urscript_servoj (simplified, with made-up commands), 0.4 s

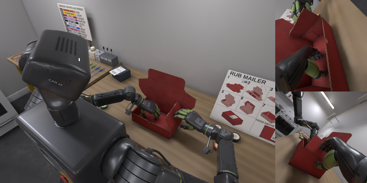R joints 32 44 -39 77 142 -67 -102, 472 -149 98, 15 75 -64, -1 65 76, 48, tips 15 15 125, 21 77 125, 4 79 125, -12 79 122, -27 81 110. L joints 38 27 -53 101 46 -63 -20, 473 34 19, 20 7 -98, -35 94 -1, 50, tips 15 -14 125, 21 -79 126, 4 -80 125, -12 -80 121, -27 -82 109. Torso joints 426. Base. Camera -102 -349 797, 60 49 -64, 59 -80 -6
right: servoj([0.5513, 0.7725, -0.6886, 1.3373, 2.4842, -1.1660, -1.7827])
right: rq_move(129)
right: set_thumb([0.015, 0.015, 0.125])
right: set_index([0.021, 0.077, 0.125])
right: set_middle([0.004, 0.079, 0.125])
right: set_ring([-0.012, 0.079, 0.122])
right: set_little([-0.027, 0.081, 0.110])
left: servoj([0.6602, 0.4699, -0.9250, 1.7610, 0.8102, -1.1023, -0.3460])
left: rq_move(122)
left: set_thumb([0.015, -0.014, 0.125])
left: set_index([0.021, -0.079, 0.126])
left: set_middle([0.004, -0.080, 0.125])
left: set_ring([-0.012, -0.080, 0.121])
left: set_little([-0.027, -0.082, 0.109])
set_torso([0.426])
set_base([0.000, 0.000, 0.0000])

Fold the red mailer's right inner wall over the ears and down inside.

right: servoj([0.6475, 0.8030, -0.8189, 1.4843, 2.2477, -1.0001, -1.5960])
right: rq_move(126)
right: set_thumb([0.015, 0.016, 0.124])
right: set_index([0.021, 0.079, 0.126])
right: set_little([-0.027, 0.082, 0.110])
left: servoj([0.6589, 0.4606, -0.9421, 1.7357, 0.7959, -1.1140, -0.3474])
left: rq_move(113)
left: set_index([0.023, -0.086, 0.126])
left: set_middle([0.003, -0.080, 0.125])
set_base([0.000, 0.000, 0.0005])
